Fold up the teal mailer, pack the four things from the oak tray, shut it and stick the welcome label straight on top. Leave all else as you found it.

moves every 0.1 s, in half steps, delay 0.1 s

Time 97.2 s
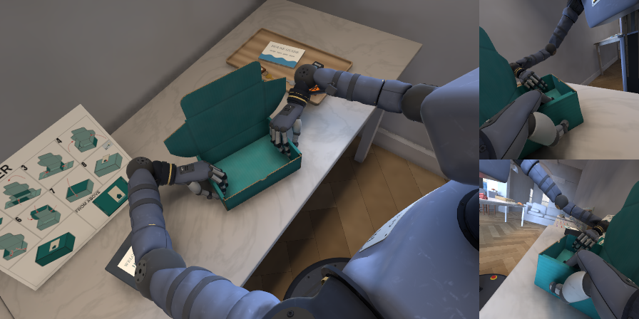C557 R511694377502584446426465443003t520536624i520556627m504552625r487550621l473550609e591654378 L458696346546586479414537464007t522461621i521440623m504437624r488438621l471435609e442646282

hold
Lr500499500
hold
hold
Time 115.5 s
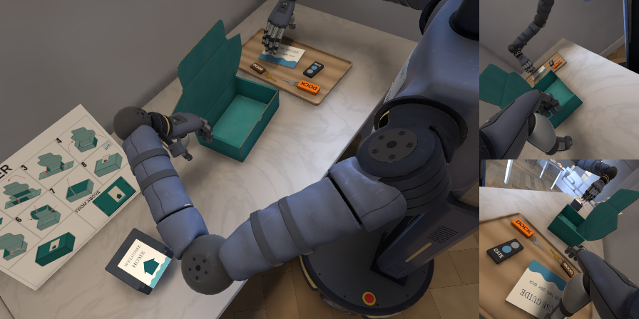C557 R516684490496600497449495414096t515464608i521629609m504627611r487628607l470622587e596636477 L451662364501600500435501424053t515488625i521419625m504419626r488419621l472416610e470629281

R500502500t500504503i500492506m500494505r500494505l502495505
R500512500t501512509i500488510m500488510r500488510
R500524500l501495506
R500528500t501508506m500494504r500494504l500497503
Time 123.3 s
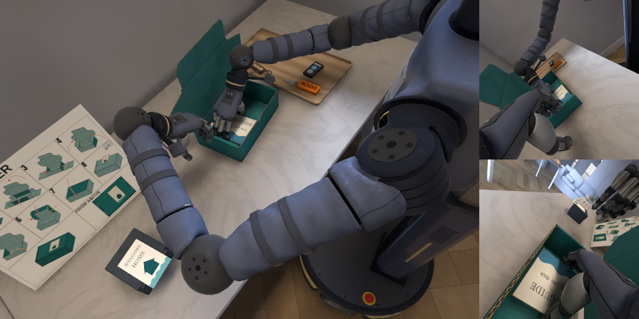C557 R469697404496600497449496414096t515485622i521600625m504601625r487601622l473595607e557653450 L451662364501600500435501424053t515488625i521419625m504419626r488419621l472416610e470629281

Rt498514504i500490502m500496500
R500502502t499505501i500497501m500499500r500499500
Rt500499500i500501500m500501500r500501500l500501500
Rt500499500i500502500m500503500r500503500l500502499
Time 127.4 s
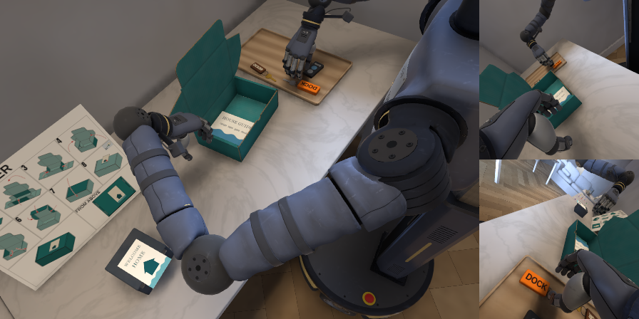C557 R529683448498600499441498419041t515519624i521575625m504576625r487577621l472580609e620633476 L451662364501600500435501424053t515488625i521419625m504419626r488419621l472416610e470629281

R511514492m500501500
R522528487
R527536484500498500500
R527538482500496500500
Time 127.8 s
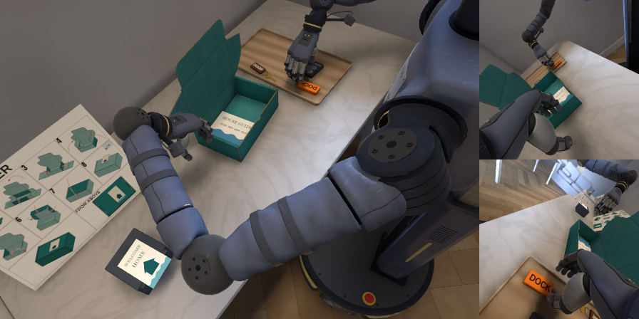C557 R531686447498600499441498419046t515516624i521577625m504578625r487578621l472580609e621632476 L451662364501600500435501424053t515488625i521419625m504419626r488419621l472416610e470629281

R516542488
R505544497
R500536500
R498524498
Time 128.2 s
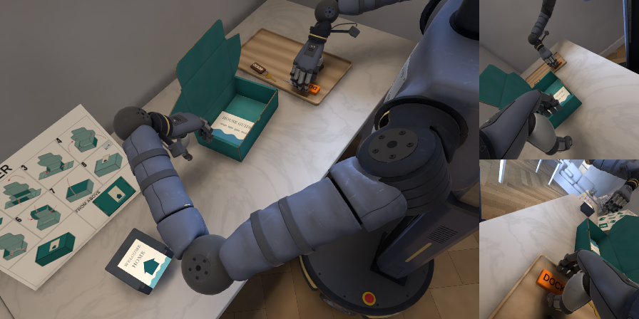C557 R535695444499600499442498418046t515516624i521577625m504578625r487578621l472580609e624634475 L451662364501600500435501424053t515488625i521419625m504419626r488419621l472416610e470629281

R500512500
R500504500
hold
Rt500504500i500496500m500496500r500496500l500495500
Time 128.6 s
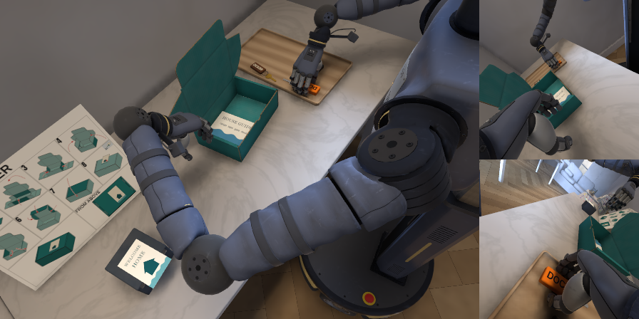C557 R534698444498600499442498418046t515516624i521577625m504577625r487578621l472580609e623636474 L451662364501600500435501424053t515488625i521419625m504419626r488419621l472416610e470629281

Rt500512500i500488500m500489500r500488500l500487500
Rm500488500r500488500
Rt500501500i500499500m501500500r500494500l501496500
Rt500507498i500498499m500501499l501499500
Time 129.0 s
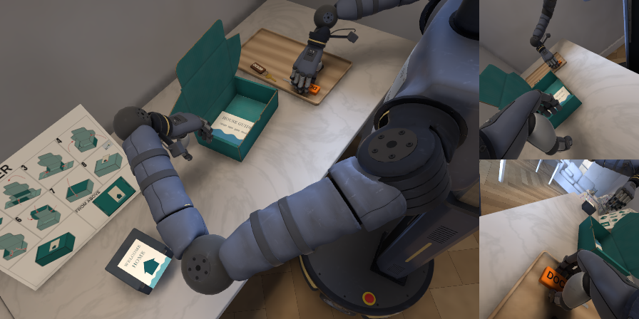C557 R534698444498600499442498418031t515523625i521569626m504568626r487568622l472568609e623636474 L451662364501600500435501424053t515488625i521419625m504419626r488419621l472416610e470629281

Rt501516496i500495498m500499499r500499500
Rt501519495i500491498m500496499r501497499
Ri500490498r501496499
Rt501517496i500488498m500494499r501495499l500498500
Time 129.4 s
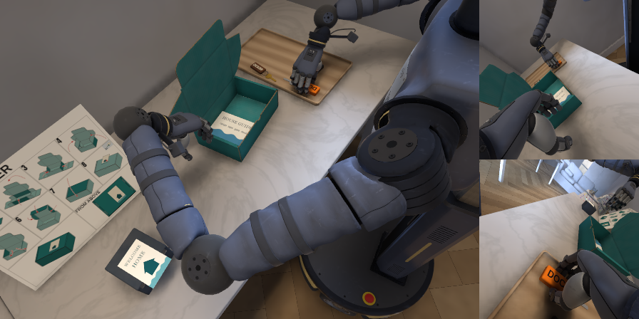C557 R534698444498600499442498418029t516526624i521570625m504570625r487569622l473568609e623636474 L451662364501600500435501424053t515488625i521419625m504419626r488419621l472416610e470629281

Rr500496499
hold
R500498500t500518495m500496499
R500488500
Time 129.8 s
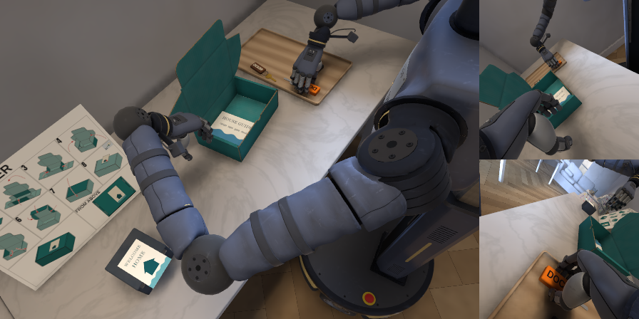C557 R534698444499600499442498418029t516525624i521569626m504569625r487568622l473567609e623636474 L451662364501600500435501424053t515488625i521419625m504419626r488419621l472416610e470629281

R502474500
R502448500
R495426497
R471414477
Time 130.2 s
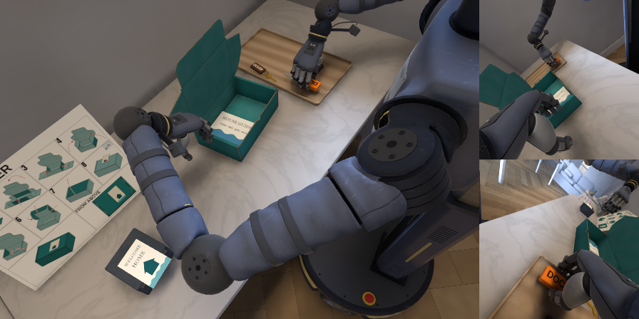C557 R534690444498600499442498418029t516525624i521569626m504569625r487568622l473567609e624633475 L451662364501600500435501424053t515488625i521419625m504419626r488419621l472416610e470629281

R444414457500498500500
R420428439500496498500e399536505
R408444429500496498500e379538499
R402458424500496500500
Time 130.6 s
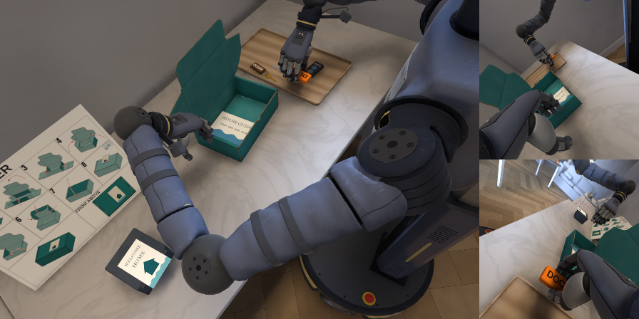C557 R522674434499600499444499417029t516525624i521569626m504569625r487567622l473567609e612636477 L451662364501600500435501424053t515488625i521419625m504419626r488419621l472416610e470629281

R402466422
R400474421500496500500
R397482419
R397490419500496502500
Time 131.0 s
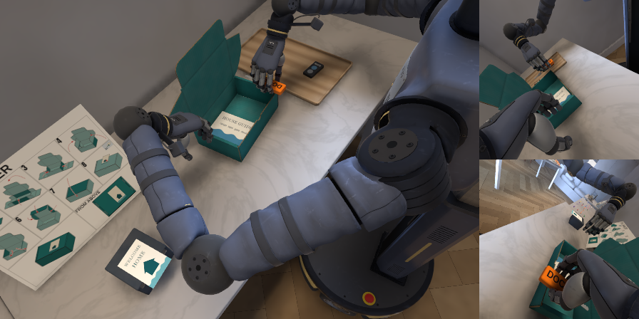C557 R500667418500600499446499416029t516525624i521569626m504569625r487568622l473567609e583642472 L451661364501600500435501424053t515488625i521419625m504419626r488419621l472416610e470629281

R400500421
R405512426500496502500
R417524434t499518495m500496498
R444532455498498502500
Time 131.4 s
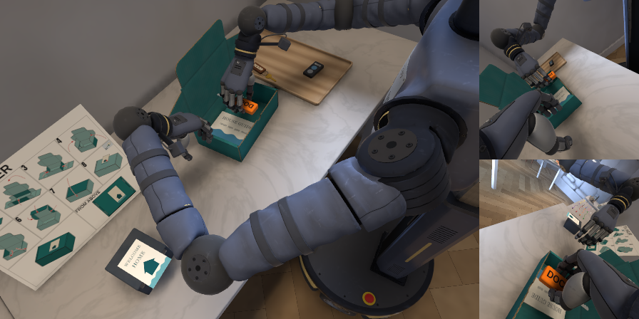C557 R479668401500600499448499414029t516525624i521569626m504569625r487568622l473567609e558643460 L451662364501600500435501424053t515488625i521419625m504419626r488419621l472416610e470629281

R468534476
R488524492
R496510499
hold
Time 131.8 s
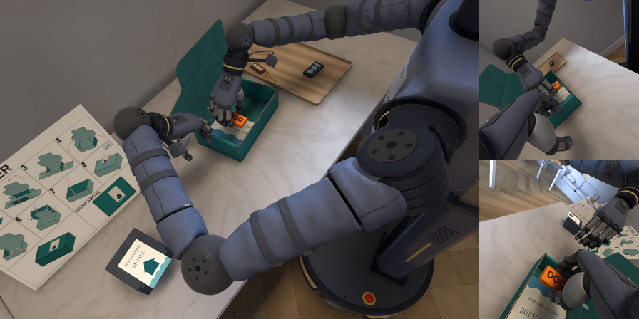C557 R473673396499600499449498414029t516525624i521569626m504569625r487568622l473567609e552644453 L451662364501600500435501424053t515488625i521419625m504419626r488419621l472416610e470629281

R500502500
hold
hold
hold
hold
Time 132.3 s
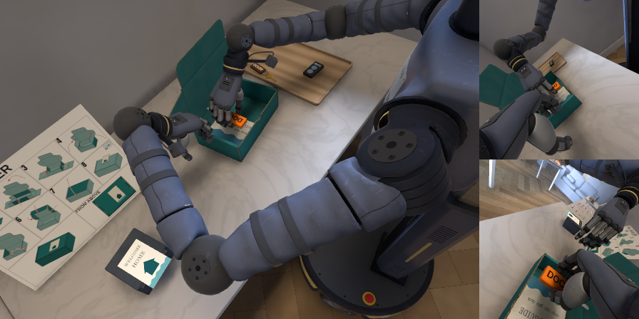C557 R472674396499600499449498414029t516525624i521569626m504569625r487568622l473567609e552645452 L451662364501600500435501424053t515488625i521419625m504419626r488419621l472416610e470629281

R500518498
R498540498
R498554498
R500560500
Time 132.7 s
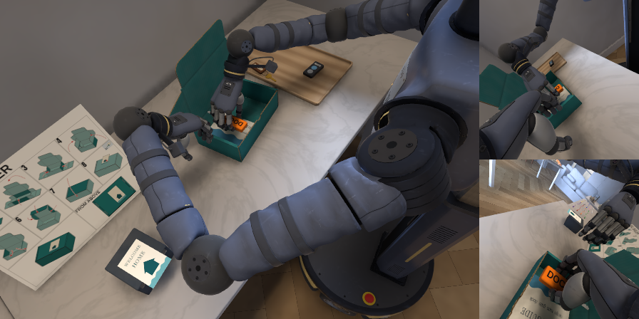C557 R472679396499600499449498414029t516525624i521569626m504569625r487568622l473567609e552646452 L451662364501600500435501424053t515488625i521419625m504419626r488419621l472416610e470629281

R502566498
R500566500
R500550500
R500530500
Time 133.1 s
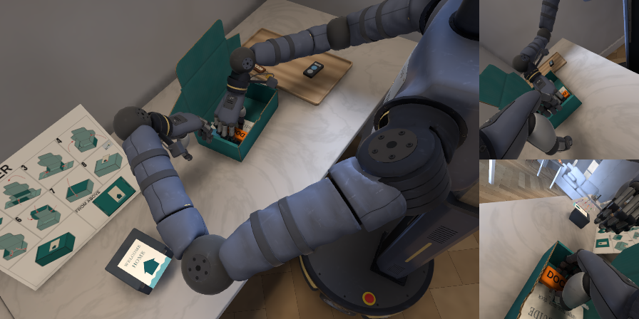C557 R472693396499600499449498414029t516525624i521569626m504569625r487568622l473567609e555652449 L451662364501600500435501424053t515488625i521419625m504419626r488419621l472416610e470629281

R500514498
R500506498t499514497i499492498m501497499r500498499
R500502500t500505499i500497499m500499500r500499500
Rt500499500i500501500m500501500r500501500l500501500
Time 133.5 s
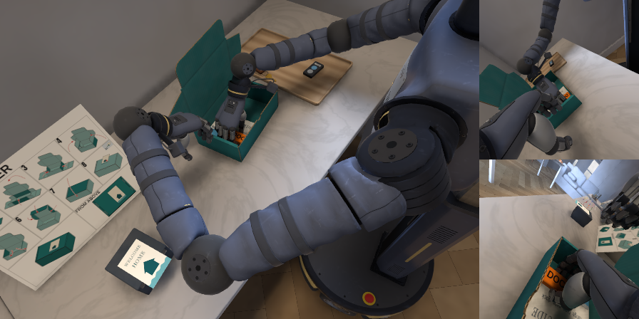C557 R472696396499600499449498414029t515525624i521569626m504569625r487568621l473567609e555653448 L451662364501600500435501424053t515488625i521419625m504419626r488419621l472416610e470629281

Rt500498500i500502500m500502500r500502500l500503500
Rt500497500i500503500m500504500r500504500l500504500
Rt500496500i500504500m500505500r500505500l500505500
Rt500496500i500505500m500506500r500506500l500509500
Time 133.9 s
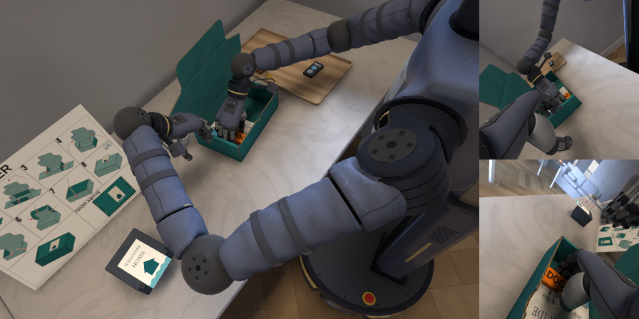C557 R472696396499600499449498414035t515522624i521572626m504572625r487571622l473570609e555653448 L451662364501600500435501424053t515488625i521419625m504419626r488419621l472416610e470629281

Rm500506500
Rt500498500m500505500
hold
hold
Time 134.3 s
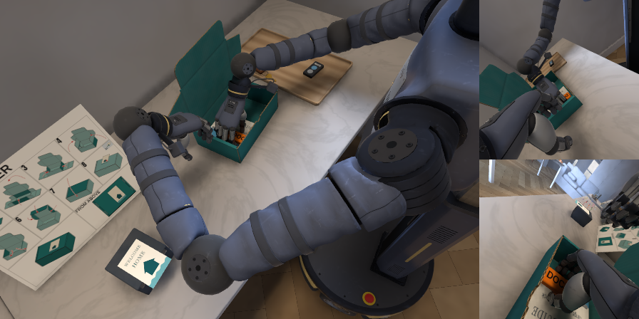C557 R472696396499600499449498414044t515518624i521576626m504578625r487576622l473578609e555653448 L451662364501600500435501424053t515488625i521419625m504419626r488419621l472416610e470629281

Ri500499500m500499500
Rm500498500
Rm500497500
hold
R500496500
R500478500
R502454502
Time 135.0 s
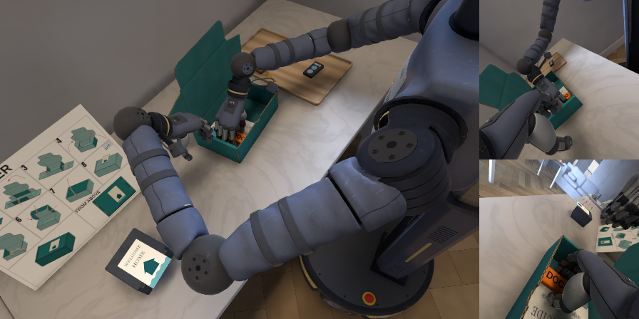C557 R472695396499600499449498414043t515518624i521576626m504576625r487576622l473578609e555653448 L451662364501600500435501424053t515488625i521419625m504419626r488419621l472416610e470629281

R506420509
R517400521t500502500i500498500m500497500r500498500l500498500e498458537
R545412538500506500500t500505499i500497499m500499500
R577442554500510500500t500502500i500498500m500498500
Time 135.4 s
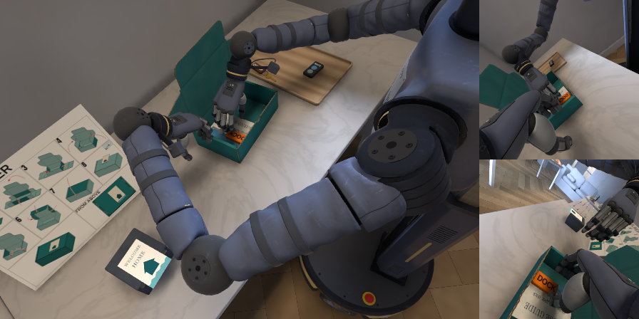C557 R474678399498600499448498414041t515519624i521575626m504575625r487575622l473577609e555648453 L450662363501600500435501424053t515488625i521419625m504419626r488419621l472416610e470629281

R591470573500518498500t500506499i500496499
R590488588500524498500t500499500i500500501
R577500603500524498500i500501500
R561506614500524498500
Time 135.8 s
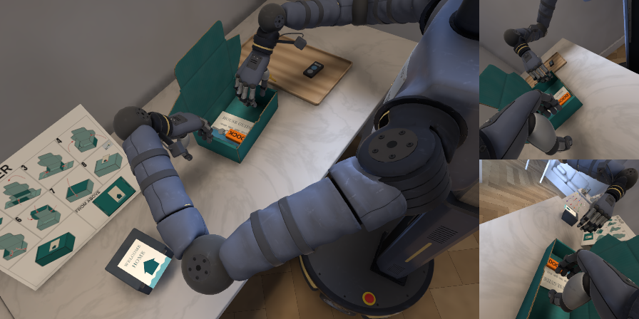C557 R493672415498600499437498423036t515522624i521572625m504574625r487574622l473576609e573645466 L451662364501600500435501424053t515488625i521419625m504419626r488419621l472416610e470629281

R542510622500526498500t500499501
R528512627500524498500
R515516630500518500500
R504518628500510500500
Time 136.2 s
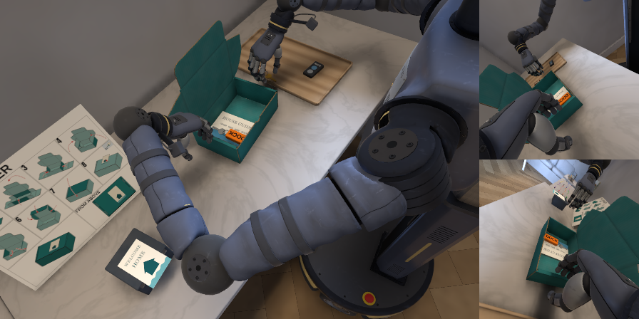C557 R501674441499600499424498435038t515520625i521573625m504574625r487574622l473576609e593641474 L451662364501600500435501424053t515488625i521419625m504419626r488419621l472416610e470629281

R490522627
R475522624
R459524609
R449524590
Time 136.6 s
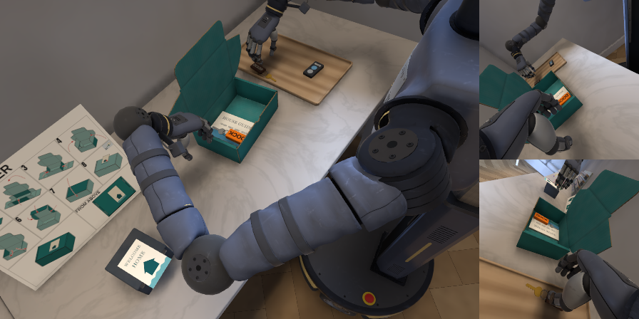C557 R498679468498600498422498437038t515520625i521573625m504574625r487574622l473576609e594639475 L451662364501600500435501424053t515488625i521419625m504419626r488419621l472416610e470629281

R445522560
R450516533
R466510515
R483504506
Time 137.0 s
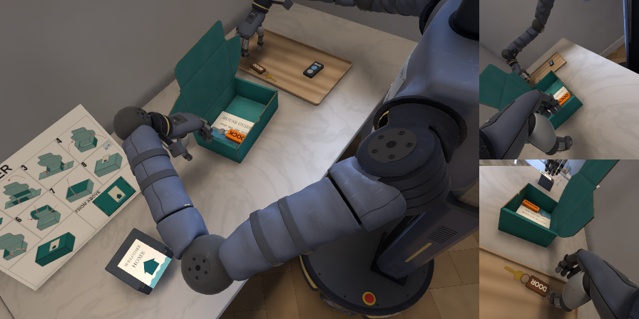C557 R487683480499600498422498437038t515520625i521573625m504574625r487574622l473576609e580639473 L450662364501600500435501424053t515488625i521419625m504419626r488419621l472416610e470629281

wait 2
R500500500
hold
R502502500
R509514496
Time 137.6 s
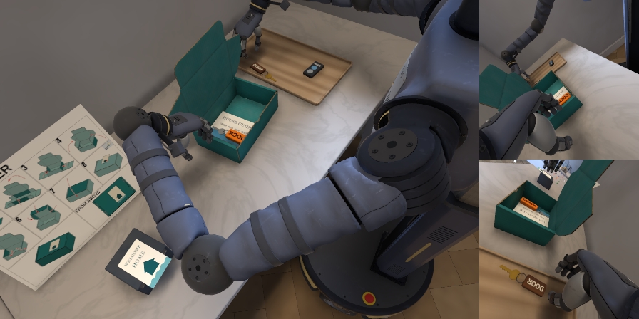C557 R486683480499600499422498437038t515520625i521573625m504574625r487574622l473576609e577638472 L451662364501600500435501424053t515488625i521419625m504419626r488419621l472416610e470629281

R519530492
R525536491500498500500
R523536491
R513540493
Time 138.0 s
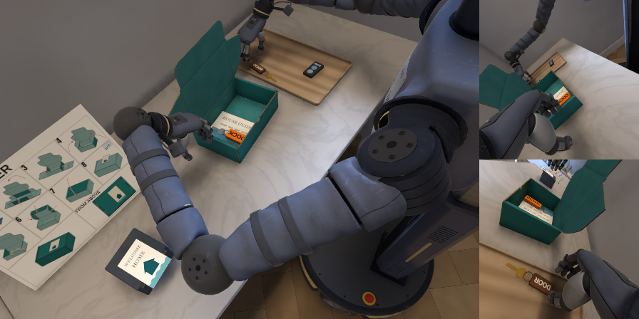C557 R489689479499600499423498437038t515520625i521573625m504574625r487574622l473576609e580641472 L451662364501600500435501424053t515488625i521419625m504419626r488419621l472416610e470629281

R504544497e501510496
R500536500
R500526500
hold
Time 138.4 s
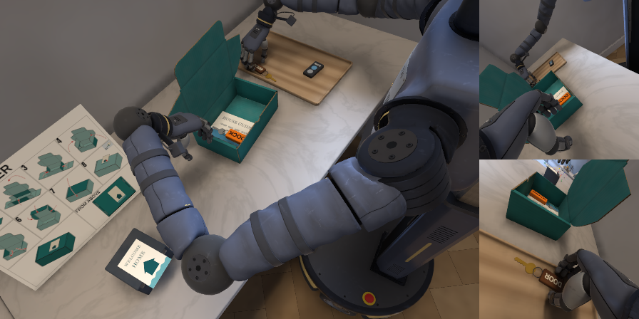C557 R491697478499600499423498436038t515520625i521573625m504574625r487574622l473576609e582644471 L451662364501600500435501424053t515488625i521419625m504419626r488419621l472416610e470629281

R500504500
Rm500501501
Rt500509500i500492500m500493501r500491500l500491500
Rt500512500i500489500m500489501r500488500l500488500
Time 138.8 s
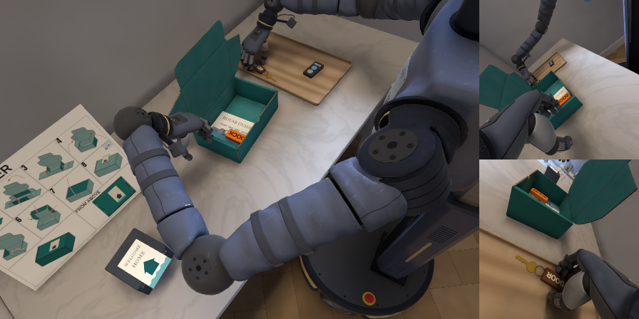C557 R491698478498600499423498436038t515520625i521573625m504572625r487574622l473576609e582644470 L451661364501600500435501424053t515488625i521419625m504419626r488419621l472416610e470629281

Ri500489500r500489500l500489500
Rt500508498i500498499m500500499r500497500l500497500
Rt501517495i500496498m500500498r501499499
Rt502523492i500493497m500498497
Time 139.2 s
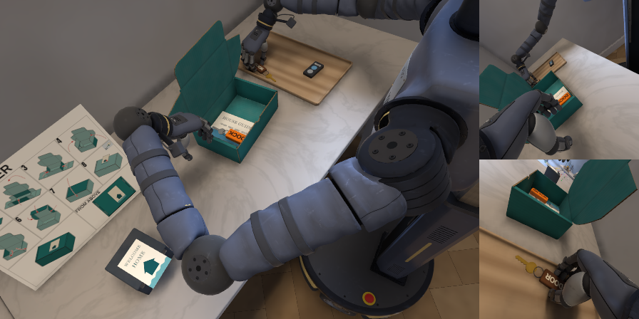C557 R491698478499600499423498436026t515524626i521566626m504565626r487564622l473564609e581644470 L451662363501600500435501424053t515488625i521419625m504419626r488419621l472416610e470629281

Rt501520493m500496498r501497499
Rt500520494i500488497m500493498r500497499l500498500
hold
hold
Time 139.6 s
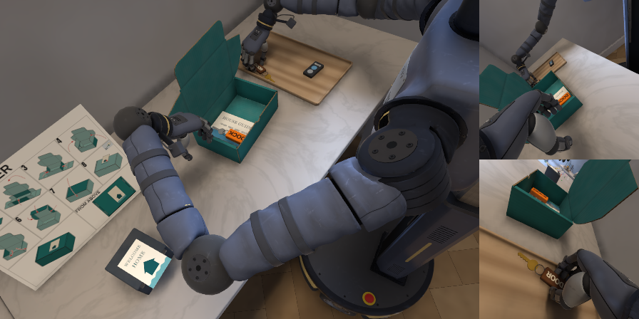C557 R491699478499600499423498436025t516528624i521568625m504567625r487565622l473565609e581644470 L451662364501600500435501424053t515488625i521419625m504419626r488419621l472416610e470629281

R500490500i499488497
R502474500
R500446502
R505426495
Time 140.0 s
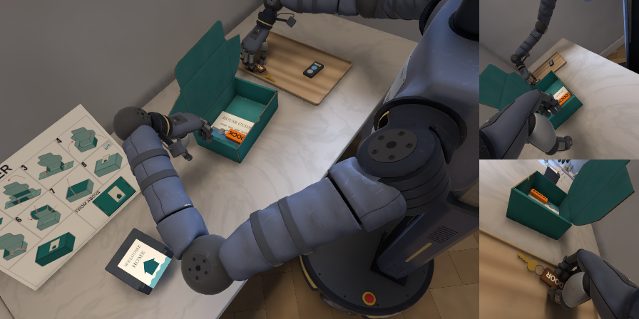C557 R491696478499600499423498436025t516527624i521567625m504567625r487565621l473563609e582643471 L451662364501600500435501424053t515488625i521419625m504419626r488419621l472416610e470629281

R527420464502496502500
R549428431502492502500
R543436403502492502500
R520442390502492502500
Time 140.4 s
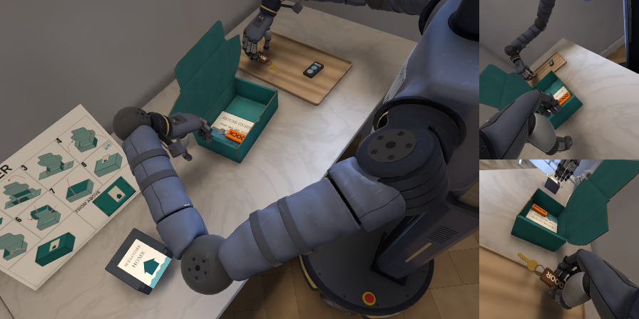C557 R496681471498600500425499434025t516527624i521567625m503567625r487565621l473563609e590640475 L450662364501600500435501424053t515488625i521419625m504419626r488419621l472416610e470629281

R492454381500492502500
R470468377500492502500e457504491
R451482382502492502500
R437492386503492504500t499520494m501494498
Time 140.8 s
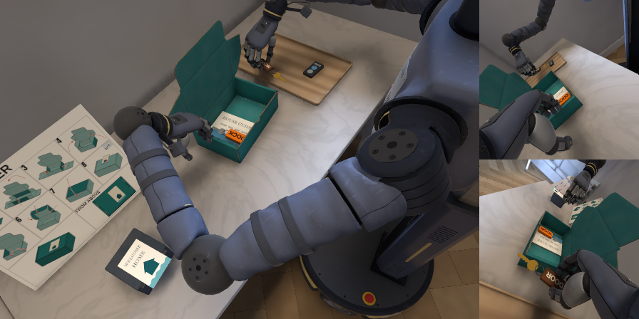C557 R496671446496600502429499430025t516527624i521567625m503567625r487565621l473563609e589639475 L451662364501600500435501424053t515488625i521419625m504419626r488419621l472416610e470629281

R427502393501492504500
R418510403501492504500
R415516416503492504500
R420518429503492504500
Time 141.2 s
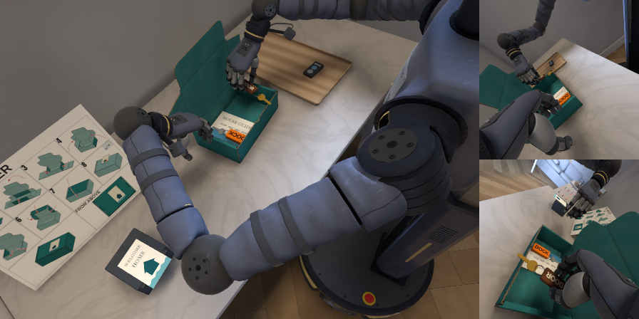C557 R481671424494600503433498426025t516527624i521567625m504567625r487565621l473563609e570643466 L451662364501600500435501424053t515488625i521419625m504419626r488419621l472416610e470629281

R442516457
R466510483500498502500
R485504499
hold
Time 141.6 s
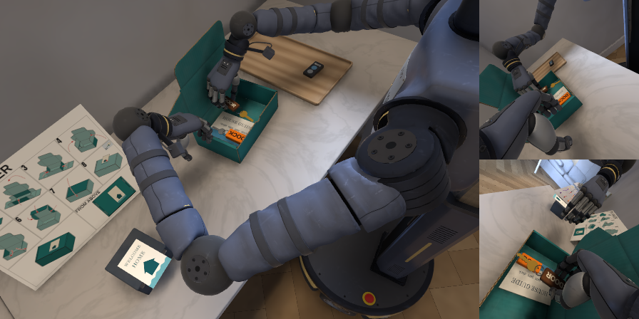C557 R467674413493600505436499423025t516527624i521567625m504567625r487565621l473563609e557643458 L450662363501600500435501424053t515488625i521419625m504419626r488419621l472416610e470629281

R500500502
hold
hold
hold
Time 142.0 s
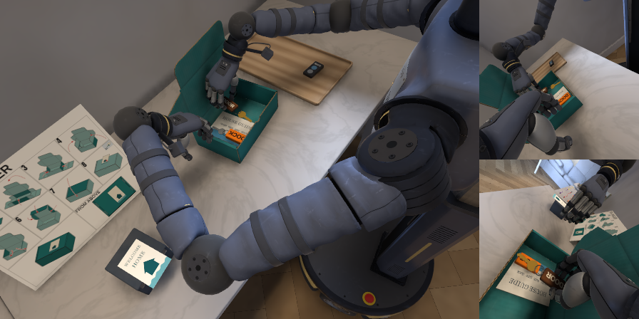C557 R467674413492600504436499423025t516527624i521567625m504567625r487565621l473563609e556643457 L451662364501600500435501424053t515488625i521419625m504419626r488419621l472416610e470629281

hold
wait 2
R496514503
R495530505
R496550503
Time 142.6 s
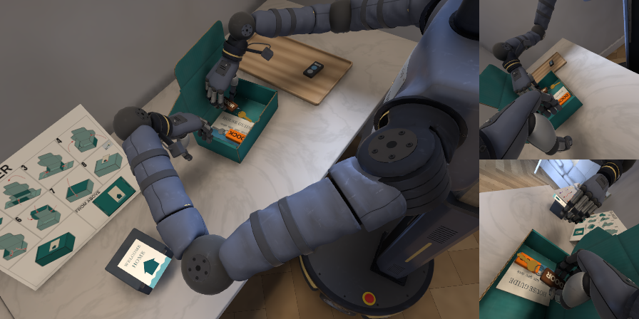C557 R467675414492600504436498423025t516527624i521567625m504567625r487565621l473563609e556644457 L451662363501600500435501424053t515488625i521419625m504419626r488419621l472416610e470629281

R498562500t498520494
R498568498
R498566498
R500550500
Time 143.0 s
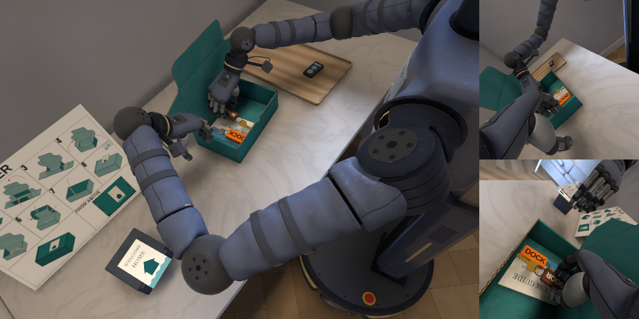C557 R466687414492600504436498423025t515527624i521567625m504567625r487565621l473563609e558648455 L451662364501600500435501424053t515488625i521419625m504419626r488419621l472416610e470629281

R500532500
R500516500
R500508500500500500500t500515496i500491498m500495499r501498499
Rt500505499i500497499m500498499r500499500
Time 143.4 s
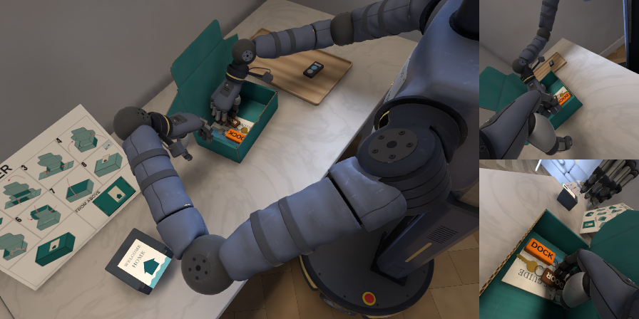C557 R466695414492600505436498423025t515527624i521567625m504567625r487565621l473563609e559651453 L451662364501600500435501424053t515488625i521419625m504419626r488419621l472416610e470629281

Rt500499500i500501500m500501500r500501500l500501500
Rt500498500i500502500m500502500r500503500l500503500
Rt500497500i500503500m500503500r500504500l500504500
Rt500496500i500504500m500504500r500505500l500505500
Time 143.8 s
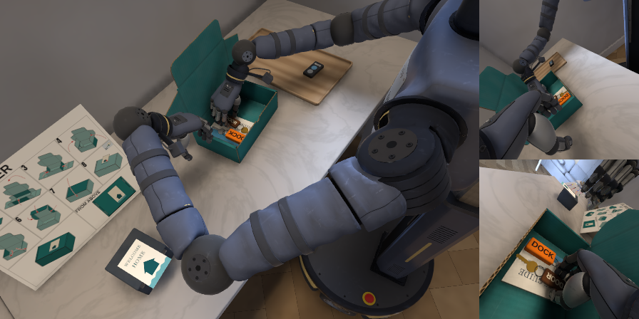C557 R466696414492600505436498423029t515525625i521569625m504569626r487566621l473564609e559652453 L451662364501600500435501424053t515488625i521419625m504419626r488419621l472416610e470629281

Rt500496500r500505500l500509500
hold
Rt500499500
hold
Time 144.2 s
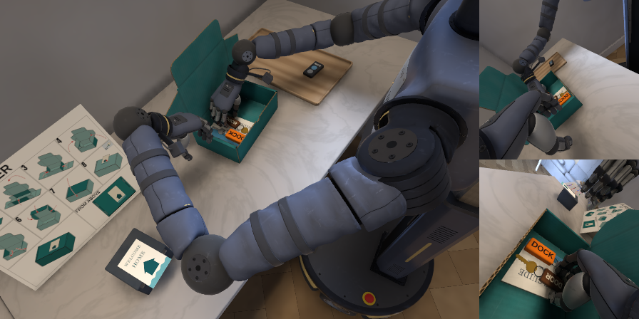C557 R466696414492600505436498423036t514521624i521572625m504572626r487572621l473573609e559651453 L451662364501600500435501424053t515488625i521419625m504419626r488419621l472416610e470629281

hold
hold
R500478502
R504452501
R516418501e502470530
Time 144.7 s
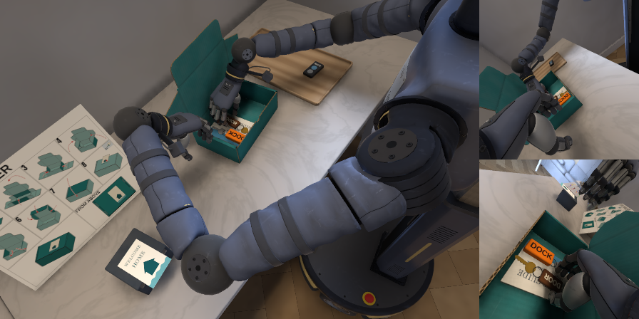C557 R466692414492600505436498423037t514521625i521573625m504572626r487573621l473575609e559651453 L451662364501600500435501424053t515488625i521419625m504419626r488419621l472416610e470629281

R534400505500502500500t501497500i500503500m500504500r500504500l500504500
R554408534500512500500t501491500i500509500m500509500r500509500l500509500
R570436563498526498500
R588468578497544496500
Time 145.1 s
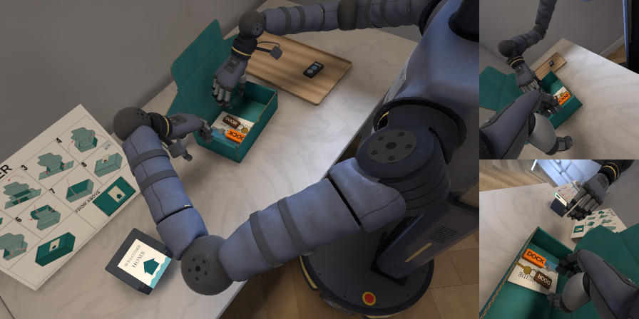C557 R474674418492600505431498427048t515516625i521578625m504578626r487579621l473581609e563645461 L450662363501600500435501424053t515488625i521419625m504419626r488419621l472416610e470629281

R598490580495560495500t500498500
R604500578495566497500
R606504576495568497500
R604510576495570497500
